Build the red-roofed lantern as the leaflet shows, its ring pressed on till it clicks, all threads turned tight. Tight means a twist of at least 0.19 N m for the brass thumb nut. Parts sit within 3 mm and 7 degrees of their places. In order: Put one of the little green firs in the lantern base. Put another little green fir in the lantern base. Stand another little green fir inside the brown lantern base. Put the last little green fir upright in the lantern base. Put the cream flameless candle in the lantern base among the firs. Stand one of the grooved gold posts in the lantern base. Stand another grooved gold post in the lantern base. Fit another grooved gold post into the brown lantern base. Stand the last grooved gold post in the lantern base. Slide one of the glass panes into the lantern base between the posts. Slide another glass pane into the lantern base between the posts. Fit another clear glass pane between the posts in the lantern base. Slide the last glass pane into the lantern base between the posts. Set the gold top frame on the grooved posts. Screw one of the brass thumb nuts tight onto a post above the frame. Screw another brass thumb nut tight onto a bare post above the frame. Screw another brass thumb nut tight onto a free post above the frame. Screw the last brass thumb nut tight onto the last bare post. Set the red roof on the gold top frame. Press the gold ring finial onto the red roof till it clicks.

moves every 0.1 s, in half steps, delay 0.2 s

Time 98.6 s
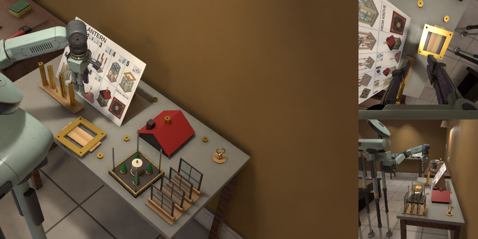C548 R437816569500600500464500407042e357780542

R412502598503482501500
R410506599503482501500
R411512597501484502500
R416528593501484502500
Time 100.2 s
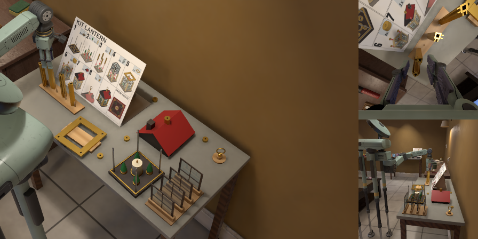C548 R397831613499600500490500400042e349788539

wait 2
R502504499500508500488
R504510499500516500500
R504522499500518500500
R502530499500516500500
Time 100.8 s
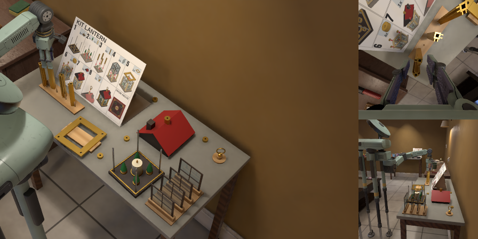C548 R398831613499600500486500401039e349788539

R502540499
R502544499500504500500
R500538500
R498526501
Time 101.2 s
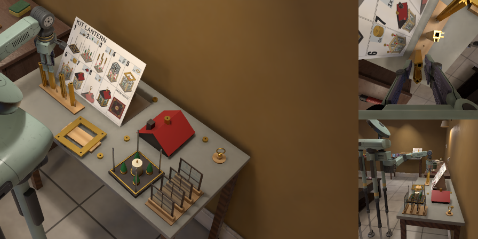C548 R398838613499600500478500403030e348791539

R500512500
R502504499
hold
R500500500499500498482
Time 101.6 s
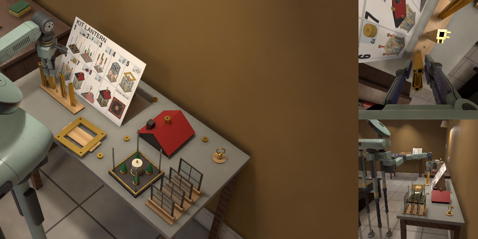C548 R398843613499600500477500403030e347794539

hold
hold
hold
hold
hold
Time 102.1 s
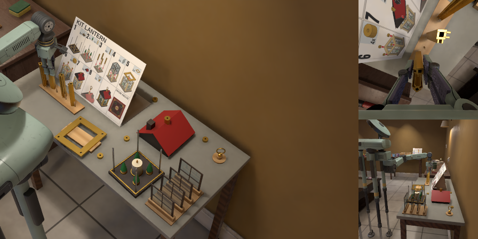C548 R398843613500600500477500403020e347794539

hold
R500500500500500500490
hold
hold
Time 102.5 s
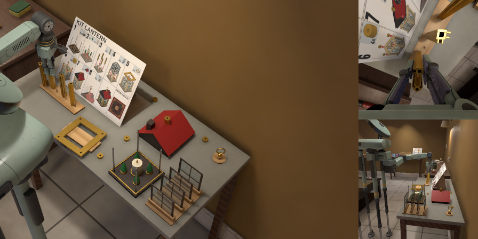C548 R398843613500600500477500403019e347794539

hold
hold
R500480500
R501460497
R504444488501502502500
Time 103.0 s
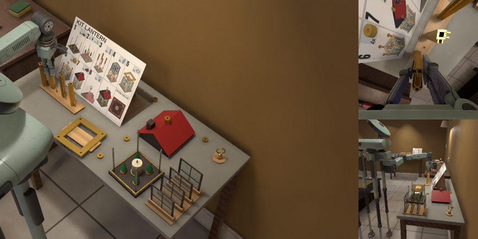C548 R398843613500600500477500403019e347794539

R504440473
R509430445500504500500e484456470
R511422418500508500500e474436448
R512420403498508501500e473434442
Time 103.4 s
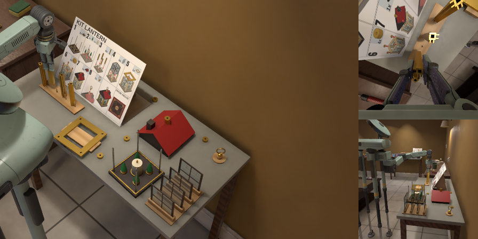C548 R399833610499600500477500403019e347789538

R515418400497508499500
R516416397497508499500
R519420398497510499500
R527424397497510499500e488478468
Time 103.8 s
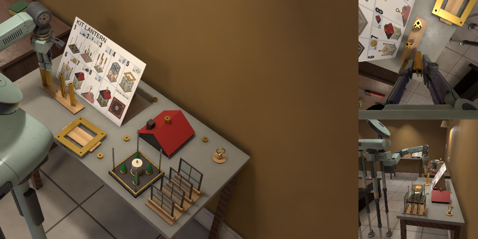C548 R401817592499600501472501404019e342777527

R537432396498510501500e494490485
R557446399498510501500e507494506
R576462402496512500500e519494523
R592482411496512500500e534494538
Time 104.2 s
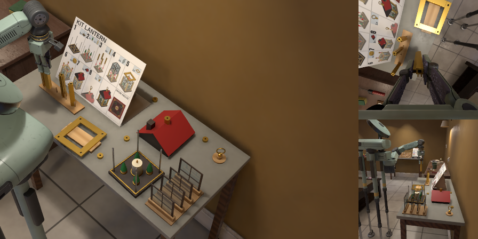C548 R406801571500600501465501406019e339772520

R601494416497512499500e545494549
R606498418499512498500e558488557
R608500420499512498500e568478553
R606500420499512498500
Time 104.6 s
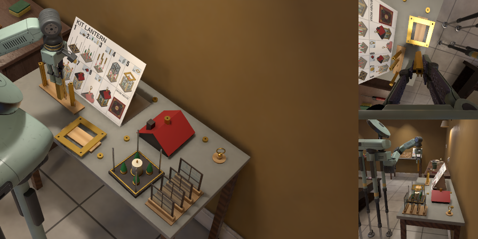C548 R424796553499600500458500409019e345770526

R610500419497512499500
R608500420497512499500e597468546
R608500420499512498500e614492563
R606500418499512498500e627506567
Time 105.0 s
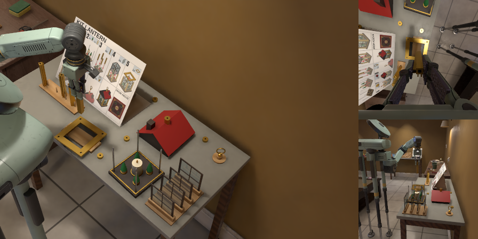C548 R445796536499600501450500413019e360763535

R604500415499512498500e637504554
R598500411499512498500e640504540
R594500406499514498500e642500524
R588500402499514498500e644504513
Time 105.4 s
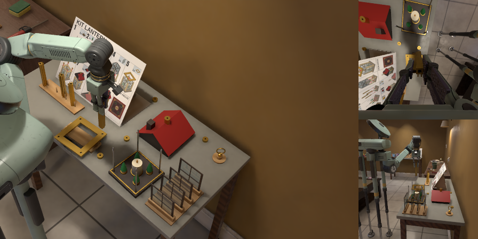C548 R466796519499600501443500418019e385762546

R585500399499512498500e650514504
R580500401497512499500e639506487
R571502411497510499500e618504478
R554506430499508498500e597512480
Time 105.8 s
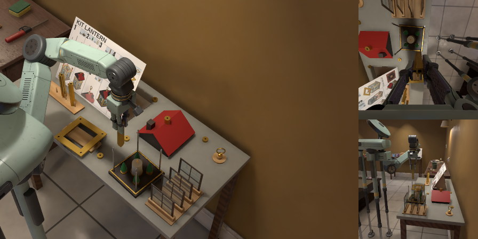C548 R485796499499600501435500424019e416762549

R539512451499506498500e568516487
R522520474
R507522491
R502516499
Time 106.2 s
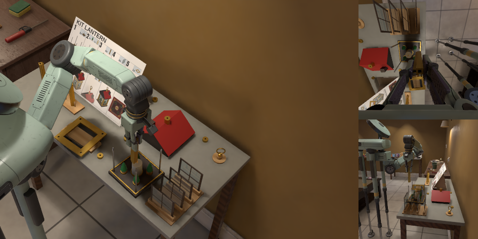C548 R496797484499600501431500428019e436764545

R500508500
R500502500
hold
hold
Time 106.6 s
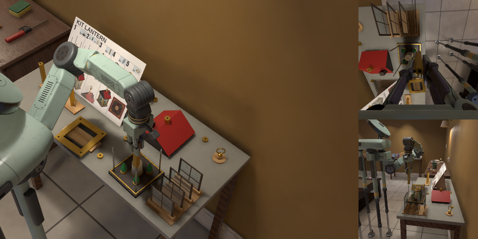C548 R497800483500600500431500428019e437765545

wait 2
R500500500
R500504500
R502508499
R502510499
R500510500
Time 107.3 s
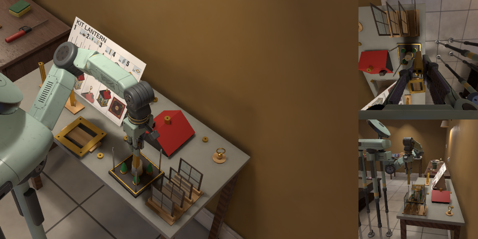C548 R497801483499600500431500428019e437765545

R500512500
R501512502
R501510502
R500510500
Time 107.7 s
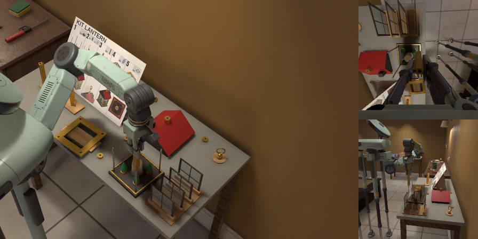C548 R497803483500600500431500428019e437766546

R500510500
R500512500
R500510500
R500510500
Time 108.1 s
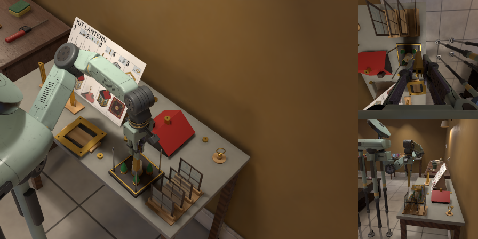C548 R497806483499600500431500428019e437767546

R500508500
R500500500
hold
hold
hold
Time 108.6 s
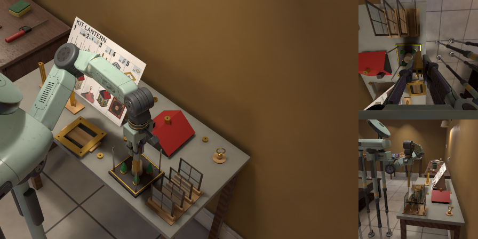C548 R497807483500600500431500428019e437768547

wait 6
R497500499
R499500498
hold
R503500501
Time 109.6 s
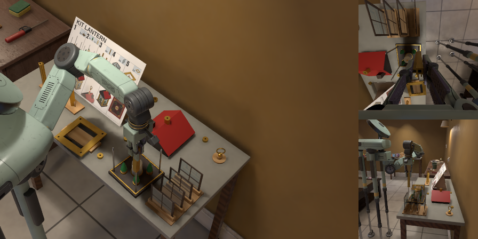C548 R497807483500600500431500428019e437768547

hold
R501500502
R498500501
hold
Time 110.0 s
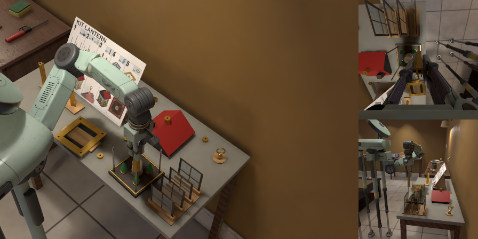C548 R497807483499600500431500428019e438768547

R497500499
R499502498
R500506500
hold
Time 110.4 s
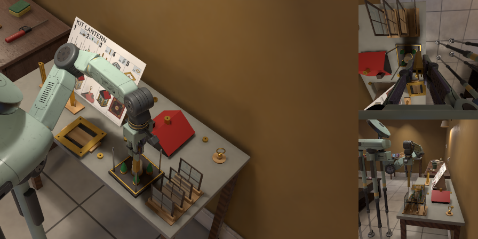C548 R497807483500600500431500428019e437768547

R501504502
hold
R500500500
hold
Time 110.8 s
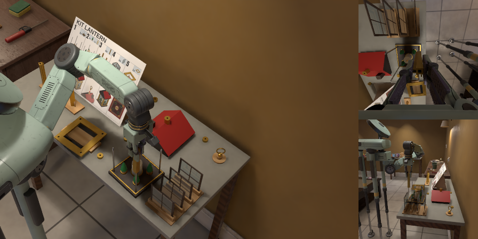C548 R497808483500600500431500428019e437768547

R500510500
R500526500
R500542500
R500552500
R498564501
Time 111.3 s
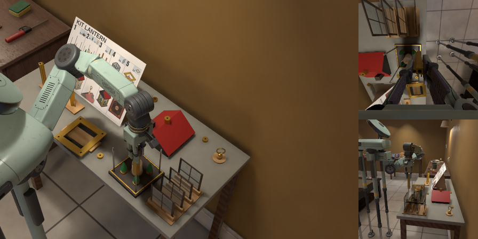C548 R497812483499600500431500428019e437769547

R500574500
R500580500
R500584500
R500572500499500498500
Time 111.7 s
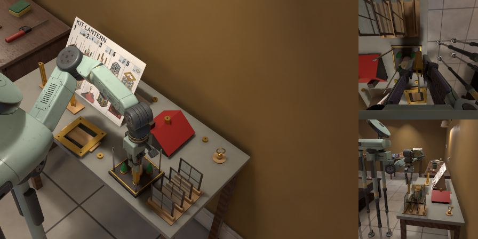C548 R497825483499600500431500428019e438774550

R500552500
R500532500
R500522500
R500512500
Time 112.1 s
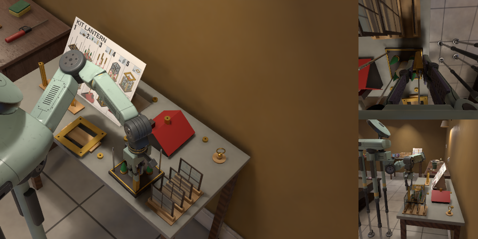C548 R497839483500600500431500428019e439780552

R500504500
hold
R500500500
R500500500500500500511
hold
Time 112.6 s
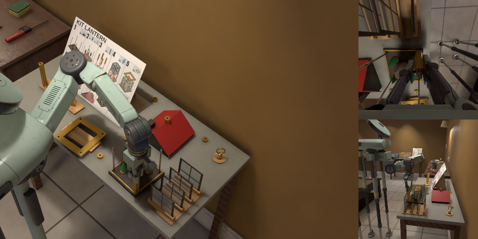C548 R497841483500600500431500428019e439781552

hold
hold
hold
hold
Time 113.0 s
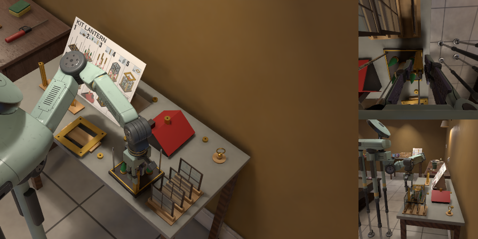C548 R497841483500600500431500428030e439781552

R500482500
R500460500
R498436501
R495428504500498500512
R486438520500494500500
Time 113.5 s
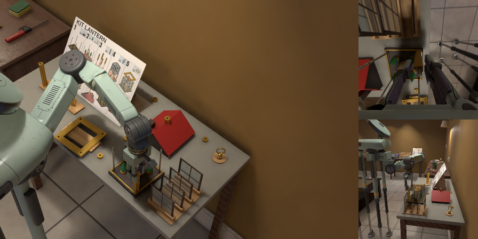C548 R497837483500600500431500428030e438779552

R473460541501488502500
R454474569501480502500
R438478588500474500500e392514531
R427478601500470500500
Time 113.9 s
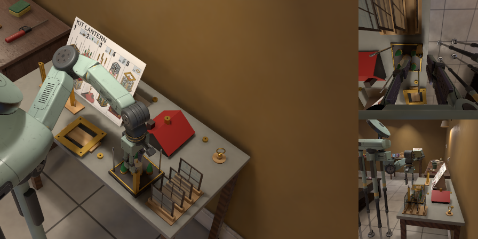C548 R494825487500600500434500425042e432775552

R426480603500468500500
R425480606501468502500
R427480605501468502500
R427484605501470502500e373494476
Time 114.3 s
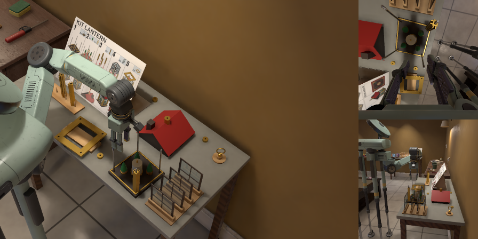C548 R481821507501600500450500413042e408778558

R427488605501470502500e378492468
R425494606501468502500e389494462
R425500606501468502500e397492456
R425506606501468502500e411498457
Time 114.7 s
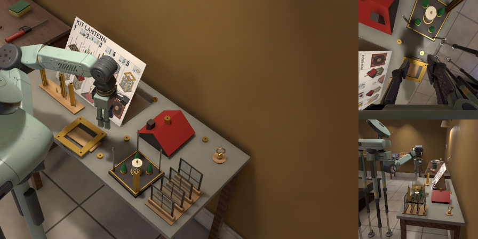C548 R465817528501600500471500404042e382779554

R425512606501468502500
R426520608501468502500e435510465
R426524608503468501500e443492458
R427524605503468501500e454494464
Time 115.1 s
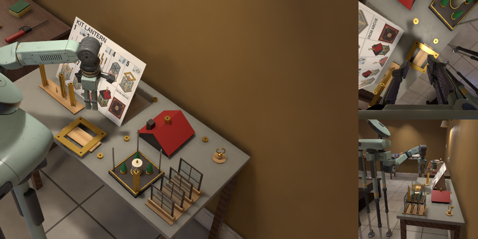C548 R450818550500600499493499400042e363780546

R427524605502470499500
R429524605502470499500
R434524596503472501500
R449522573503478501500
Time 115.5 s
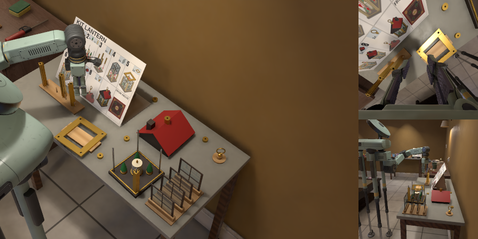C548 R435823572500600499515499401042e353781540

R464520552501484502500
R482524531
R496524512
R501518502502500499500
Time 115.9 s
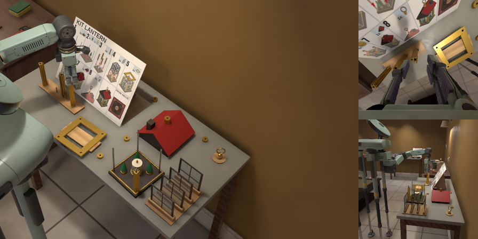C548 R424827588500600499532499405042e350784539

hold
hold
hold
hold
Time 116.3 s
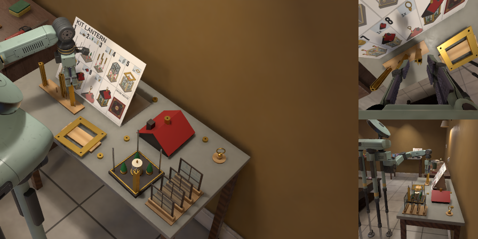C548 R423831589500600500533500405042e350786539

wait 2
R500516500501498502488
R500532500
R500546500
R500550500
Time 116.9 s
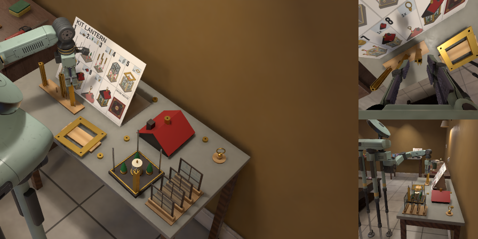C548 R423832589500600500533500406042e350786539

R502542499
R500528500
R500512500
hold
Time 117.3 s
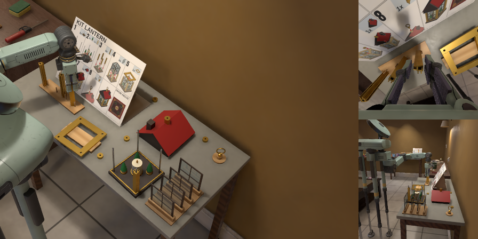C548 R423841589499600500533500406030e349790539

hold
R500500500500500500482
hold
hold
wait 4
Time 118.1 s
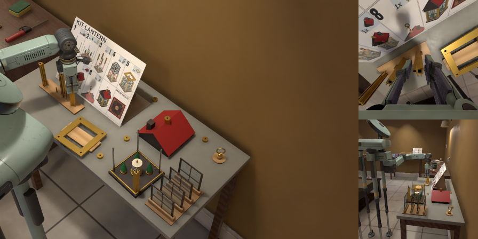C548 R423843589499600500533500406030e349791539

hold
hold
hold
R500500500500500500490
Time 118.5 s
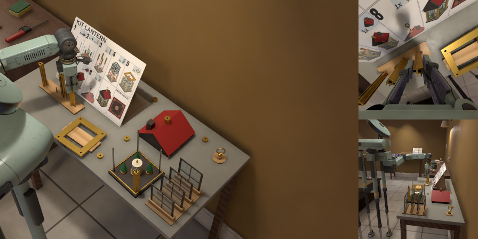C548 R423843589499600500533500406020e349791539

hold
hold
hold
hold
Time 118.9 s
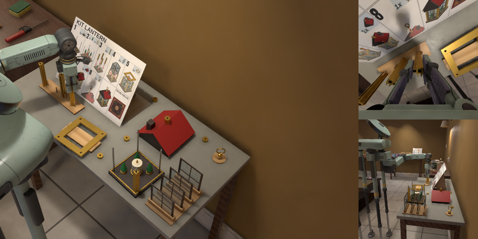C548 R423843589499600500533500406019e349791539

R500480500
R502458499
R512444491500498500500
R526444477
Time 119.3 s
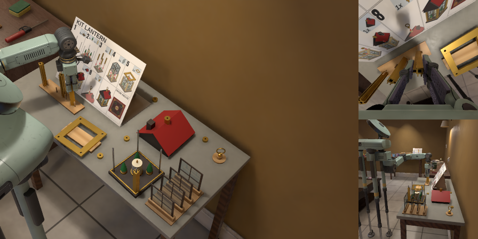C548 R423840589499600500533500406019e349791539

R551440455500494500500
R572434438500490500500
R587430426500488500500
R588430423498488501500
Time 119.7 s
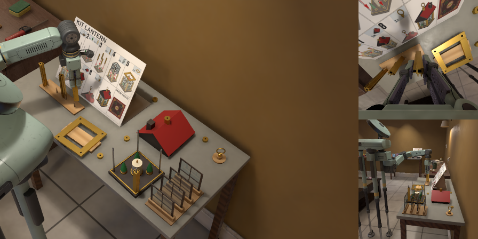C548 R430828583500600501536501407019e352784540

R587432421498488501500
R589430420497486499500
R591430420499486498500e570464520
R590436422499488498500e576474524
